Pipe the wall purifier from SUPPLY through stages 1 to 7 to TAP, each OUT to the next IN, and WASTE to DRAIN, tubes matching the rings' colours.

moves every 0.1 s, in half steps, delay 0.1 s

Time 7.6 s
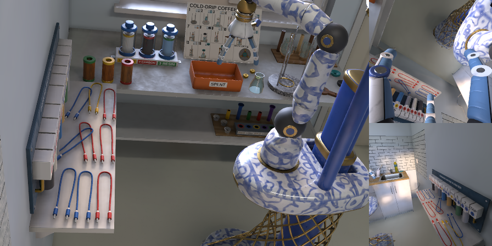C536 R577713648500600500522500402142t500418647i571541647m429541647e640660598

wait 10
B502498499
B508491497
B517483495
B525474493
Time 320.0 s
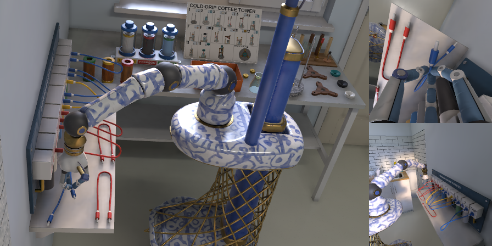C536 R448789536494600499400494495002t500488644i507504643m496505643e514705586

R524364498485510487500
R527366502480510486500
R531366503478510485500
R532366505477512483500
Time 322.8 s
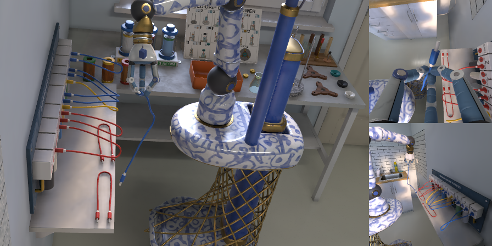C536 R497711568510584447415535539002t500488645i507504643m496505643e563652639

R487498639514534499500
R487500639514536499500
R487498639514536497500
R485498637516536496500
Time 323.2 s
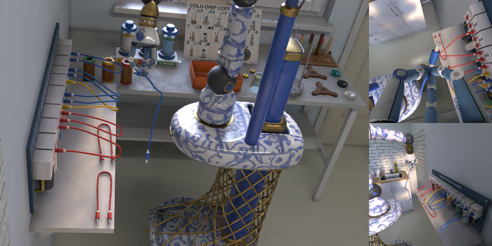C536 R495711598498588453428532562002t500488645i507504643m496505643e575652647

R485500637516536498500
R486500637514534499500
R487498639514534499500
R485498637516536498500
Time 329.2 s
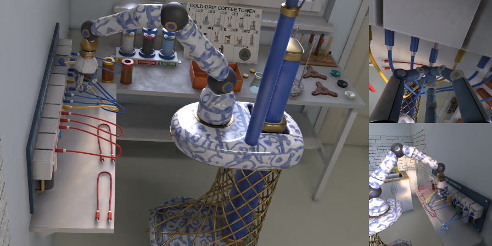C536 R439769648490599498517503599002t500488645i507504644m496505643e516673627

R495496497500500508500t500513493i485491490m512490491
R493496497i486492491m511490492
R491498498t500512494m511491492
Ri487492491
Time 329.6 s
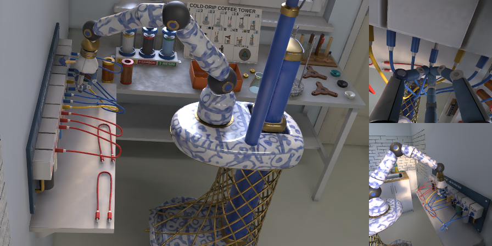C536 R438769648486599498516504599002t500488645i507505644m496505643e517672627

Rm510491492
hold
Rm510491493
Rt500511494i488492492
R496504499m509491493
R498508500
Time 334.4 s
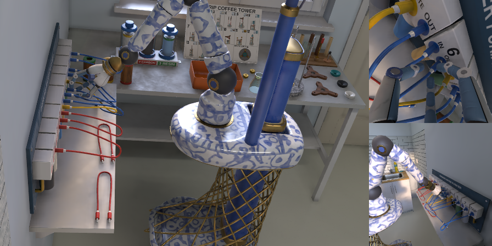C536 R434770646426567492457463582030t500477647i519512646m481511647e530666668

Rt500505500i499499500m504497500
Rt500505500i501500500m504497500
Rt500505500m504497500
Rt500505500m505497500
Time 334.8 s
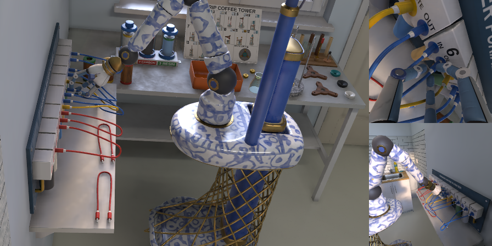C536 R434770646426567492457463582021t500484647i519511647m486508647e530666668

Rt500505500i501500500m505498500
Rt500505500m505498500
Rt500505500m505497500
Rt500501500m505497500
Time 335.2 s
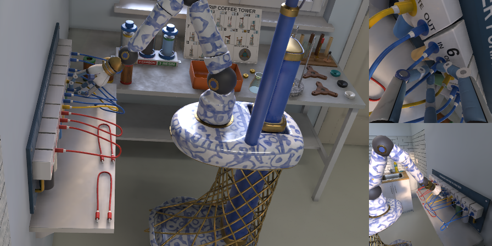C536 R434770646426567492457463582014t500489647i520511647m491506647e530666668

Rt500505497i493496497m507496496
Rt500512494i484491493m515491490
Rt500516492i481489490m518489487
Rt500515492i480489490m518489487
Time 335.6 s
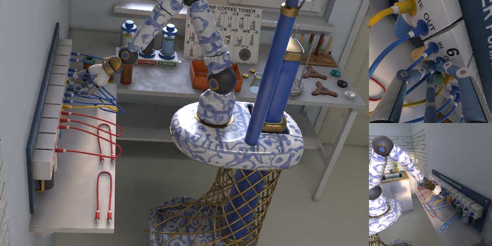C536 R434770646426567492457463582011t500491646i519511646m492505647e530666668

R496504499t500516491i479488489m520487485
R490506500t500517489i478487487m522486482
R484506500t500519489i477486486m524485481
R480508501
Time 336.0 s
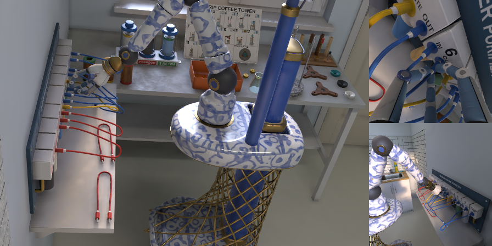C536 R433770646425566492458462582009t500492646i517510645m493505647e530666668

R475508500
R471510500
R469510501
R469510501
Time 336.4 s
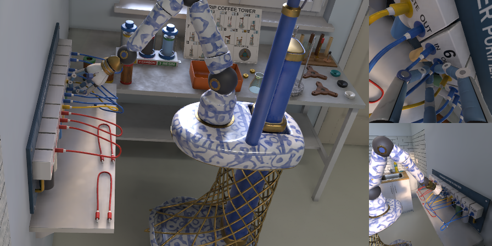C536 R432769646425566492458462582008t500491647i515509643m491502646e529667668

R469512501
R473510500t500520488i479488490
R471510499
hold
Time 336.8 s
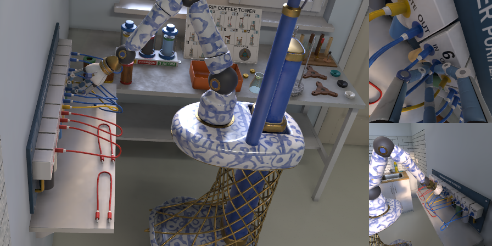C536 R431770646425566491457463582009t500490647i515508643m491501646e528667668

R473510498500500498500
hold
hold
R480510501
R488510501
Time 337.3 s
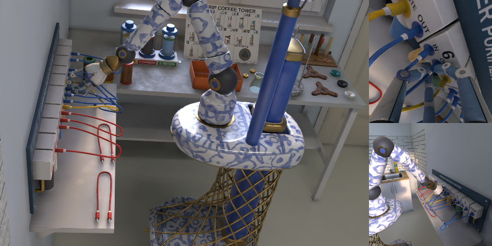C536 R431769646426566491457463582009t500490647i515508643m491501646e528667669

R496510499
R504508499
R506508499
hold
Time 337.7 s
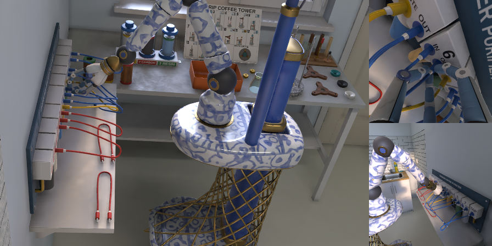C536 R431770646425565491457462582009t500490647i516509644m492502646e529667669

R504506499
hold
hold
R500500500500500500500
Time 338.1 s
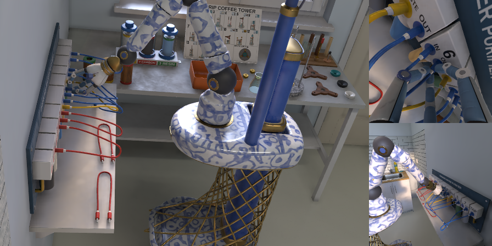C536 R432770646425565491458462582008t500491647i516510645m492503646e529667669

hold
hold
hold
R500500500500500500500
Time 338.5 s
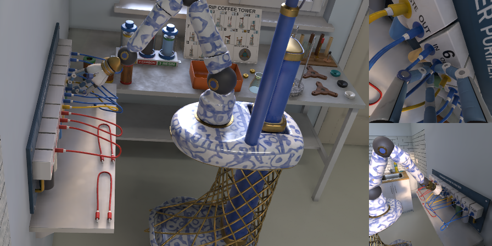C536 R431769646424564491458462583008t500491647i516509645m492503646e529667670

hold
hold
hold
Ri479487487
R502502500501500496500t500516490i481489489m521489485
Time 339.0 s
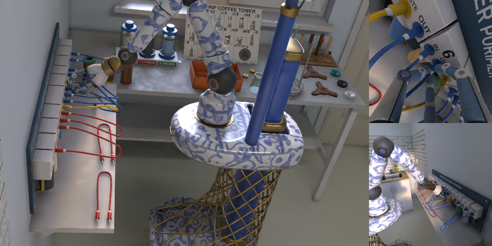C536 R431769646423564491459462583008t500491647i515509645m492503647e529667670

R504506499500500492500t500505495i489493495m509496493
R504508499500500492500t500494499i498499500m496504499
Rt500490500i501500501m492506500
Rt500490501i500500502m491506500
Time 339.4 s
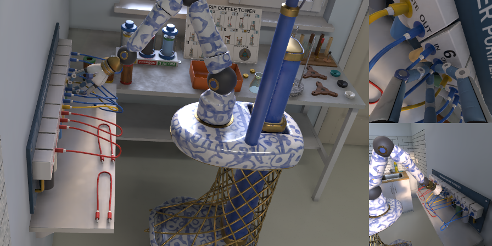C536 R432770646425566492458462583013t500488645i516510646m490505646e529667669

Rt500494501i500499501m493504501
R500504500t500497501m497502501
Ri498498500
R502502500i497498500m501500500
R504500499
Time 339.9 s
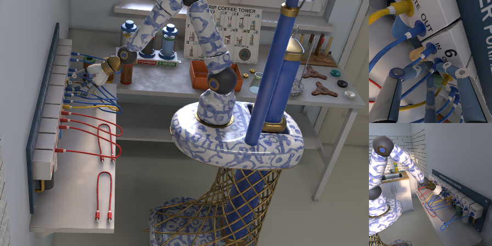C536 R432770646426566492457463582025t500481647i519511647m483510647e529667668

R506494501496500493500i496497499
R509488502492500483500
R509478504485502473500i496497498
R513470503476504460500t500501500i499499499
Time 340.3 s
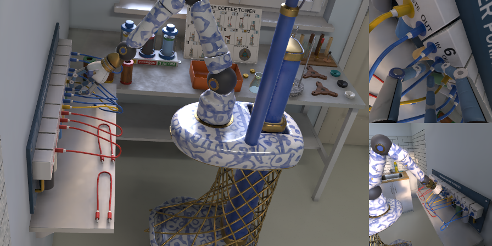C536 R434768646431572489455470584022t500480647i516509647m483510647e532665667

R518468506473504453500i501501500
R521472512472504451500
R525484519473506453500
R528494524475510454500
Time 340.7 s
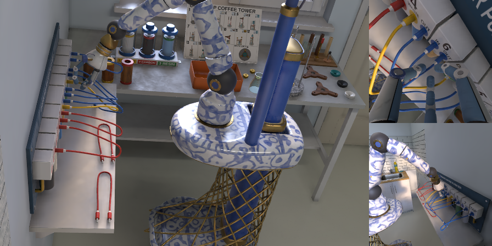C536 R439763648457587475453502588022t500481647i516509647m484510647e533662660

R531500526479520464500
R533504525484534475500
R535504525490546484500
R534502523495552489500
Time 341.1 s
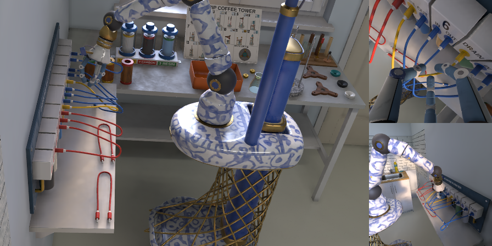C536 R446763653472591468473525593022t500481647i516509647m484510647e531663662

R532502521498554492500
R534502523498556492500
R534502523498556490500
R534502523498556490500
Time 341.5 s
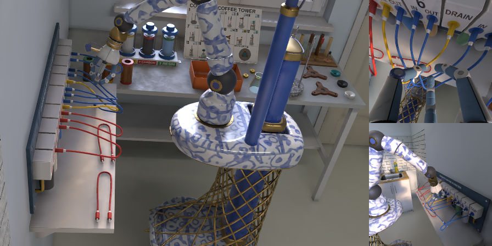C536 R453764658467592478514527595022t500481647i516509647m484510647e538659657

R532502523498556492500
R534502523498554492500
R534502521498554490500
R532502521498556490500
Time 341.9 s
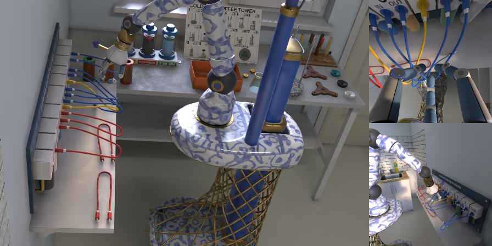C536 R460764663467594490552527581022t500481647i516509647m484510647e543656652

R529502520498550492500
R525502519499542494500
R520500514499532494500
R512500509499522496500
